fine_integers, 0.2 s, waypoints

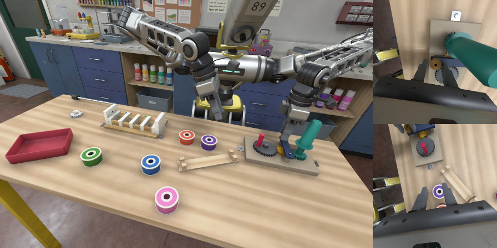R 410 -58 143, 6 44 -90, 99 -13 0, 36. L 381 182 70, 0 0 -100, 96 -28 0, 35. Base. Camera 890 -120 411, -83 -7 -56, -12 99 5
40970,-5843,14305,-21025,-18449,-4883,3602,38084,18164,6987,-25128,-18821,12,3513,0,0,0

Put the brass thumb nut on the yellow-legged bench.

40989,-5841,14291,-20932,-18566,-4895,3602,38079,18190,6967,-28909,-12256,-9,3513,-31,7,-4
